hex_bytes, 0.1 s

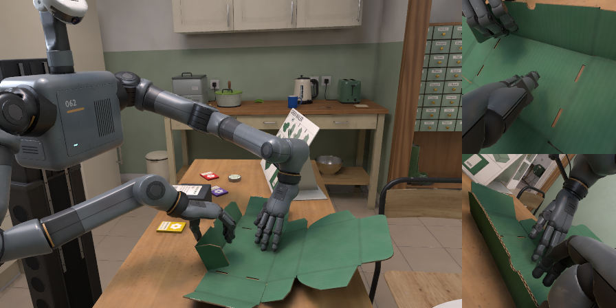R -57 467 766, 23 97 6, 94 -24 26, 46, tips 17 15 124, 26 78 125, 6 78 125, -15 78 121. L 138 488 862, 29 92 27, 64 -39 66, 28, tips 58 -103 74, 33 -143 96, 6 -153 101, -21 -141 102. Base. Camera 522, -1 30 95, 100 3 0

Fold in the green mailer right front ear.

7E583B7F4800800800882800800800800800800800800800800800800800800800800800800DB7800800800800800800800800800800800800800800800
